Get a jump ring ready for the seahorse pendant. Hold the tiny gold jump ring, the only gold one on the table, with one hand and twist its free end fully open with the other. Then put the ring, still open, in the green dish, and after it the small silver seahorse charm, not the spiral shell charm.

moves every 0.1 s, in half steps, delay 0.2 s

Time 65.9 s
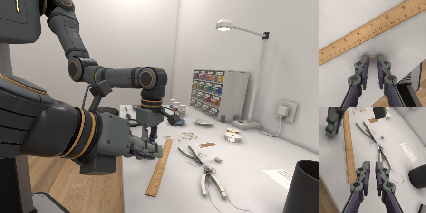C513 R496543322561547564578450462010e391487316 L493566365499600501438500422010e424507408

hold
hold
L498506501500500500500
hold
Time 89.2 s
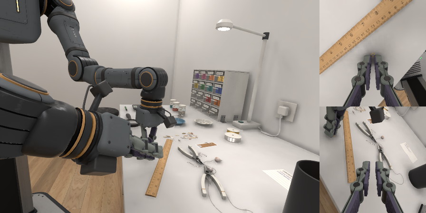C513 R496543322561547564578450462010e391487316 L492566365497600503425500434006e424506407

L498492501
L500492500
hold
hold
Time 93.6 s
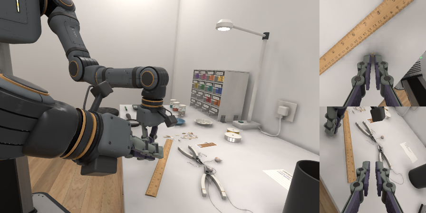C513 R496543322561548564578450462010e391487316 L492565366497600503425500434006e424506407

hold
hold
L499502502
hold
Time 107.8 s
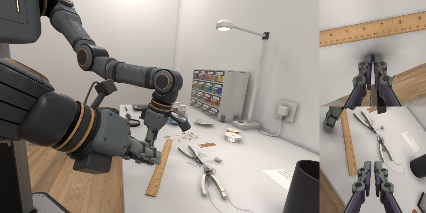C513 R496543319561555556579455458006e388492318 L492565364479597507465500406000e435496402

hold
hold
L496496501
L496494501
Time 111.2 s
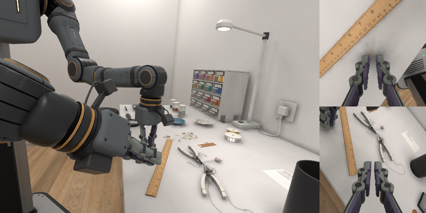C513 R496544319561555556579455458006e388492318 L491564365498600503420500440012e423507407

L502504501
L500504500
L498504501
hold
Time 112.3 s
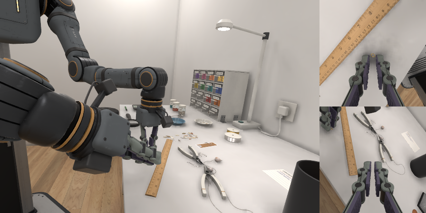C513 R496543319561555556579455458006e388492318 L492565365498600502417500445012e424507407

hold
L498504501502500501503
hold
hold
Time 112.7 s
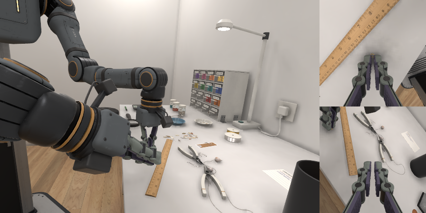C513 R496543319561555556579455458006e388492318 L492566365498600502417500445004e424507407

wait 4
L498498501
L498494501
L498492501
L496490501500498500500
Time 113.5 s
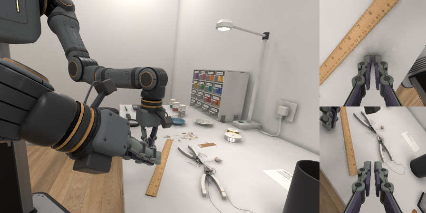C513 R496544319561555556579455458006e388492318 L492566365498600503417500445005e424507407

L496492501500486500500
L496494501500474500500
L496498499500464500500
L496498499500460500500
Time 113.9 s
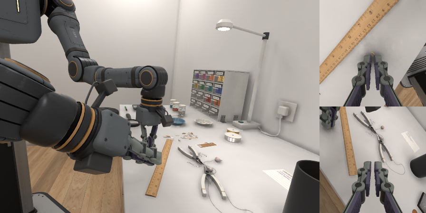C513 R496544319561555556579455458006e388492318 L492565366498600503418500443005e423507407

L496498499500458500500
L496496499500458500500
L498498499500460500500
L498498499500462500500
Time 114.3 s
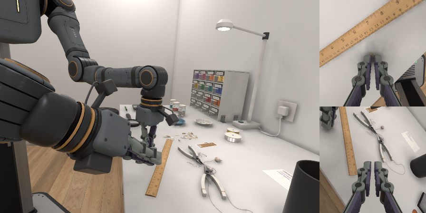C513 R496544319561555556579455458006e388492318 L492565365497600502434500424005e424507407

L498498499500466500500
L496498499500470500500
L498498499500480500500
L498500499
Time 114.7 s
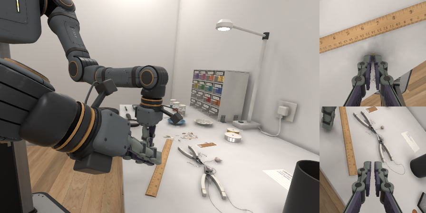C513 R496544319561555556579455458006e388492318 L491565365497600502455500411005e424507407

hold
L498500501
hold
hold
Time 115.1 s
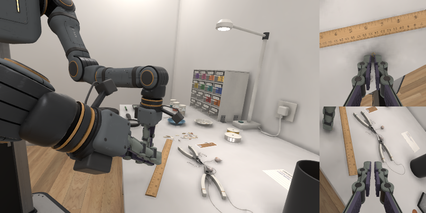C513 R496544319561555556579455458006e388492318 L492565365496600502463500407005e424506407

L496498499
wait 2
L496500501
L498502501
L498502501
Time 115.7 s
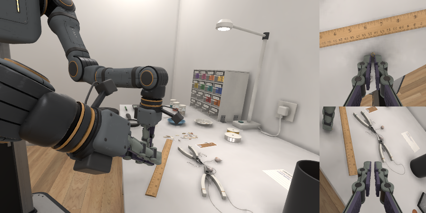C513 R496544319561555556579455458006e388492318 L491565365496600502463500407005e424507407

L498502499
L498504501
hold
hold
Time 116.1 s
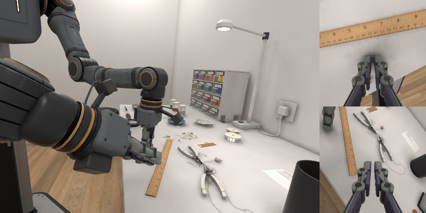C513 R496544319561555556579455458006e388492318 L491566365496600502463500407005e424507407

hold
L498498501
L498494501
L498492501
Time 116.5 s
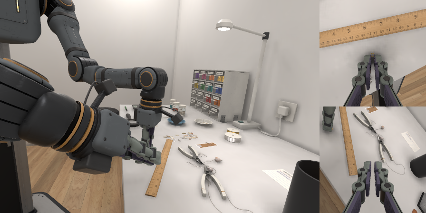C513 R496544319561555556579455458006e388492318 L491566365497600501463500407005e424507407

L498490501
hold
hold
hold
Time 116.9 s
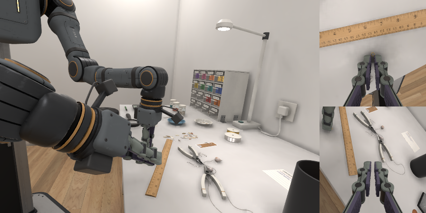C513 R496544318561555556579455458006e388492318 L491565365496600502463500407005e424507407

L500498500500512500509
L499498502500524500500
L499498502500530500500
L499498502500530500500
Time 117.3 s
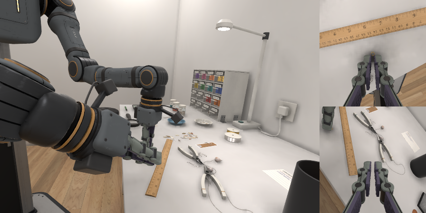C513 R496544319561555556579455458006e388492318 L491565365496600502459500409005e424507407

L499498502499526498500
L499498502499520498500
L498500501500512500500
L498502501
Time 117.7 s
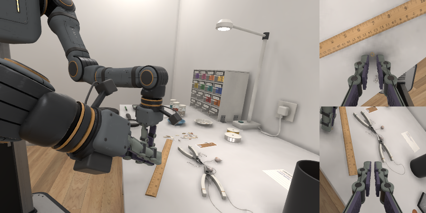C513 R496544319561555556579455458006e388492318 L491565365497600502443500418014e424507407

L498504501500502500500
L498506501
L498506501
L498506501
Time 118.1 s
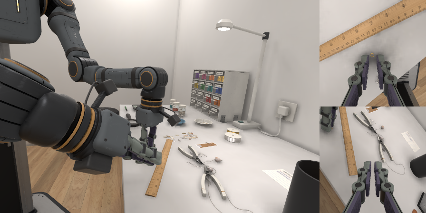C513 R496544319561555556579455458006e388492318 L491565365497600502440500420014e424507407

L498508501
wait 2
L498508501500500500493
L498508501502500501493
L498508501502500501493
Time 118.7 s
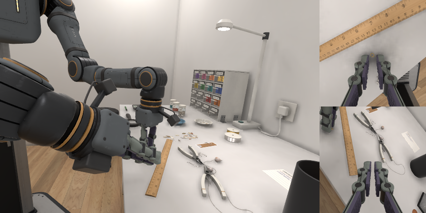C513 R495543319561555556579455458006e388492318 L491565365498600502440500420014e424507407

L499508502501500502494
hold
hold
L498506501500500500494
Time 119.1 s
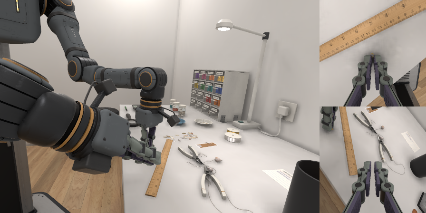C513 R495543318561555556579455458006e388492318 L491566365498600502440500420002e424507407

hold
hold
hold
hold
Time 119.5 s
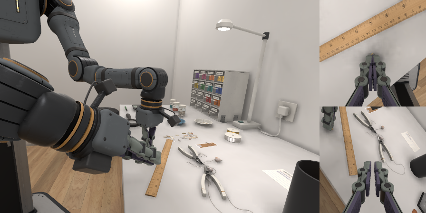C513 R496543319561555556579455458006e388492318 L492566365497600502440500420000e424506407

hold
L498500501
L498494501
L498492501
L498490501
hold
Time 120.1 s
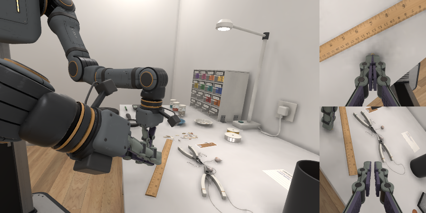C513 R496544318561555556579455458006e388492318 L492566365497600502440500420000e424507407

hold
hold
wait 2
L498498501500488500510
L498498501500476500508
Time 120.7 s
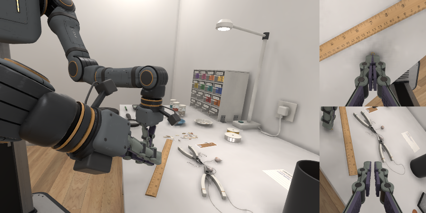C513 R496544319561555556579455458006e388492318 L491565365497600502440500420000e424507407

L498498499500466500500
L496498499500466500500
L496498499500470500500
L496498499500476500500
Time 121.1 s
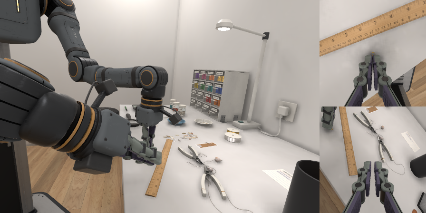C513 R496544319561555556579455458006e388492318 L491565365497600502450500413005e424507407

L498498499500482500500
L498498499500488500500
hold
hold
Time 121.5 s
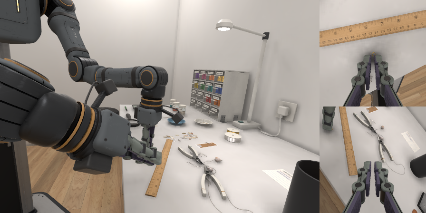C513 R496544319561555556579455458006e388492318 L491565365496600501466500406006e424507407

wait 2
L498500499
L498502499
L498502499
L498502499
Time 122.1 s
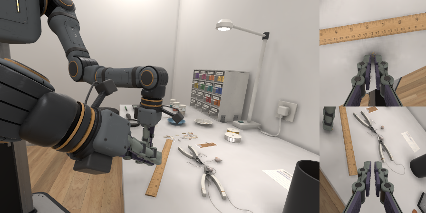C513 R496544319561555556579455458006e388492318 L491565365496600501468500405006e424507407

L496502499
hold
L498502499
hold
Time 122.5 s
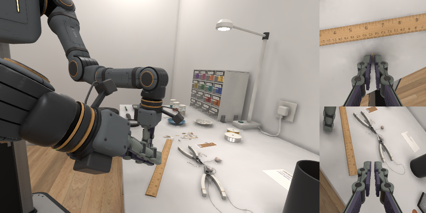C513 R496544319561555556579455458006e388492318 L491566364496600501468500405006e424506407

hold
L498496501
L498490501
hold
hold
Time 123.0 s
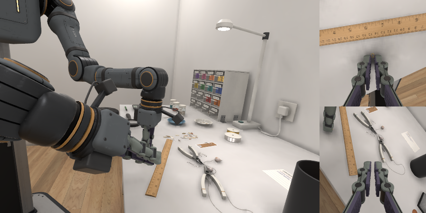C513 R496544319561555556579455458006e388492318 L491566364496600501468500405006e424506407

hold
L499498504
L499500502
L499502502
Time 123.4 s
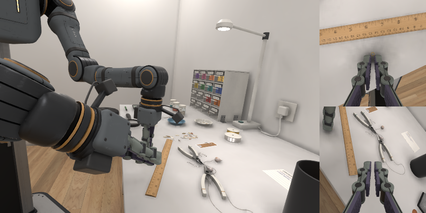C513 R496544319561555556579455458006e388492318 L491565364496600501468500405006e424506407

L498502501
L498502501
hold
hold
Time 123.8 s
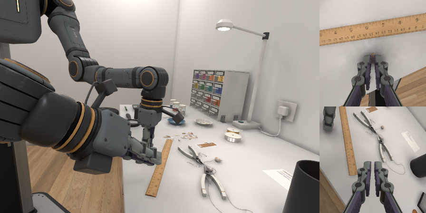C513 R496544319561555556579455458006e388492318 L491565365496600501468500405006e424506407

hold
hold
L498500499
hold
hold
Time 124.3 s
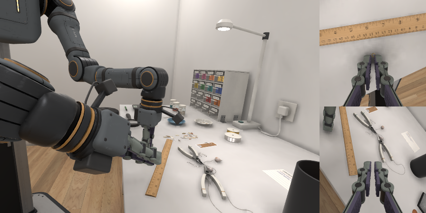C513 R496544319561555556579455458006e388492318 L491565365496600501468500405006e424506407

hold
hold
L496500499
hold
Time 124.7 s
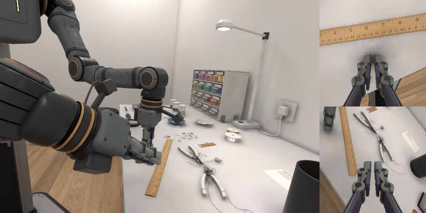C513 R496544319561555556579455458006e388492318 L491565364496600501468500405006e424506407

hold
hold
hold
L498494501
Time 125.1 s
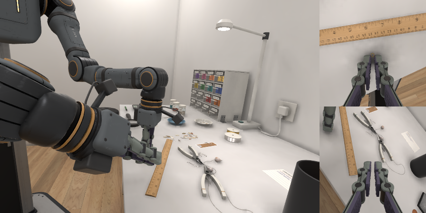C513 R496544319561555556579455458006e388492318 L491566364496600501468500405006e424506407

L498490501
L499490502
hold
L499498502
hold
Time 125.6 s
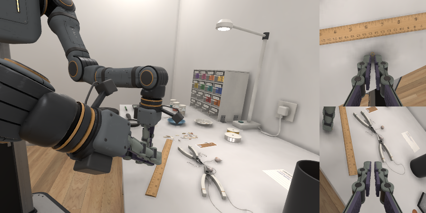C513 R496544318561555556579455458006e388492318 L491565364496600501468500405006e424507407

L499500502
L499500502
L498502501
hold
hold
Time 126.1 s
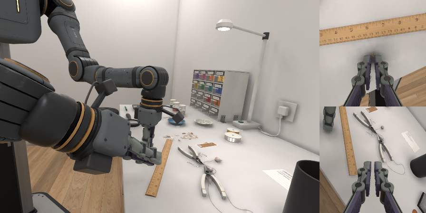C513 R496544319561555556579455458006e388492318 L491565365496600501468500405006e424506407

hold
L498500499
hold
L498500499
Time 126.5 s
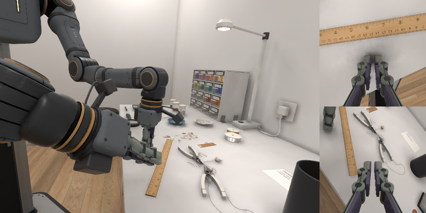C513 R496544319561555556579455458006e388492318 L491565365496600501468500405006e424506407

hold
hold
hold
hold
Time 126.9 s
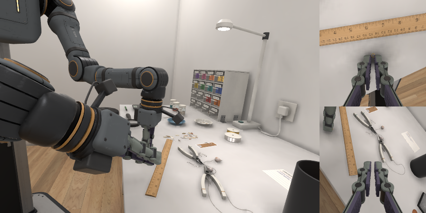C513 R496544319561555556579455458006e388492318 L491566364496600501468500405006e424506407

L498496501
L498492501500498500500
L498492501500492500500
L498494499500486500500
